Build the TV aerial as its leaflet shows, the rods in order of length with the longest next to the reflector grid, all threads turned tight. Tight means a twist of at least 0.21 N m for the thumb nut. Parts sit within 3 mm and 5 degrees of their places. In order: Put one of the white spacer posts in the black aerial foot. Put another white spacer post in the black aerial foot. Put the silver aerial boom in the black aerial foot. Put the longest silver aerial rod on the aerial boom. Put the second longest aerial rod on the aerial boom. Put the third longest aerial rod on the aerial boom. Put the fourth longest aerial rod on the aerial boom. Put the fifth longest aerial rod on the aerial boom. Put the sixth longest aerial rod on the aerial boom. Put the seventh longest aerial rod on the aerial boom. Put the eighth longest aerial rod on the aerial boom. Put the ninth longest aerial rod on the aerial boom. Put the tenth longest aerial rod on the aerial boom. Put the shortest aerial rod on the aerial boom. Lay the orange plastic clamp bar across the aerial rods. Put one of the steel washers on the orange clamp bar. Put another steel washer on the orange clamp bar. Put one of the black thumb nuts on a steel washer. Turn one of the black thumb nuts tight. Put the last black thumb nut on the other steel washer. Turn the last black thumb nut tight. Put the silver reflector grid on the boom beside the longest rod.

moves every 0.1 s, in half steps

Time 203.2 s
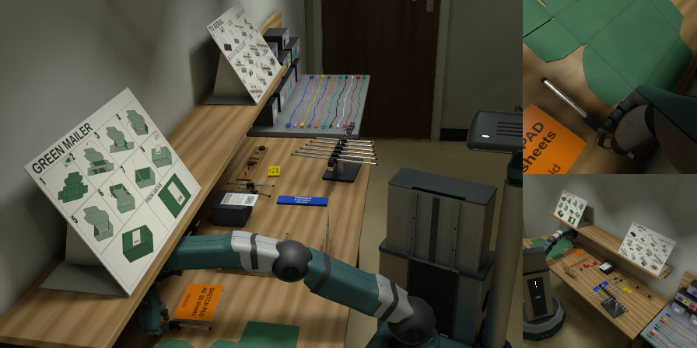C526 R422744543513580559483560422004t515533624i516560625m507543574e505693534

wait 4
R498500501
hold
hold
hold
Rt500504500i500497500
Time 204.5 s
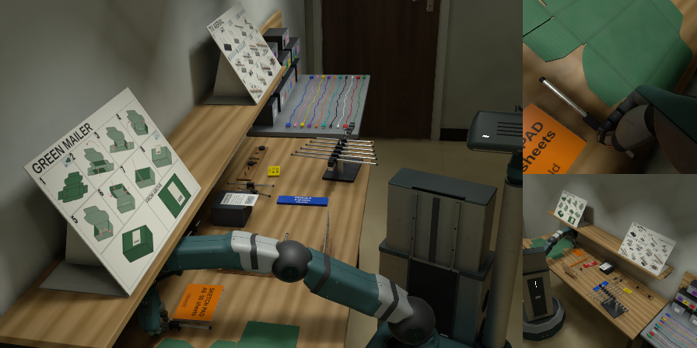C526 R422744543513580559483560422000t515536625i516557626m507543574e505693534

Ri500499499
Rt501505498i501496498m500500499
Rt501508497i501494497m500500497
R502496499500502500500
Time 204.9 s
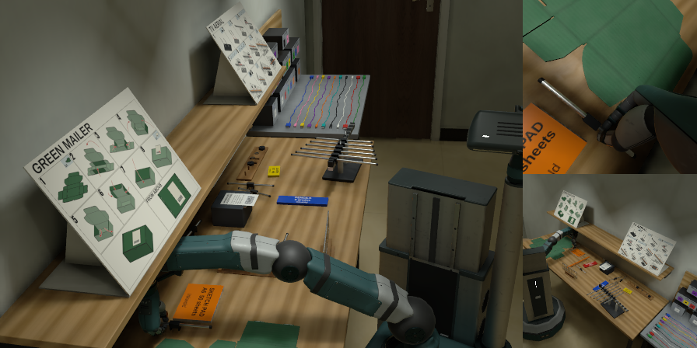C526 R422744543513580559483560422000t515538624i516556625m507543572e505693534

R508480494499508496500i501494498m500500497
R518466488499514488500m500500497
R538476474502526477500m500500497
R562492463503536469500i501493498m500500497
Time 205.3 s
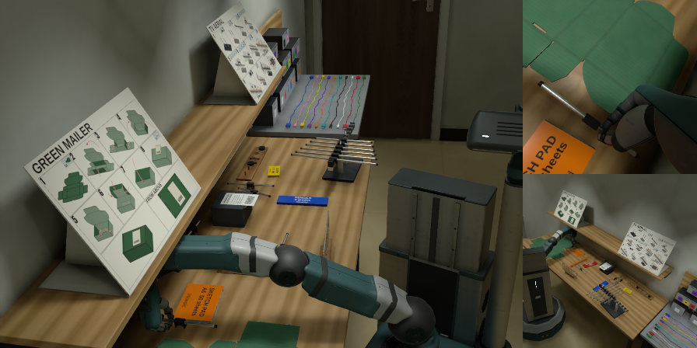C526 R428739540529577556479563425000t515538624i516556625m507544568e503696533

R582498457508540468500
R595496458510540472500m500500497
R601496464510536479500
R600498474510532486500m500500497
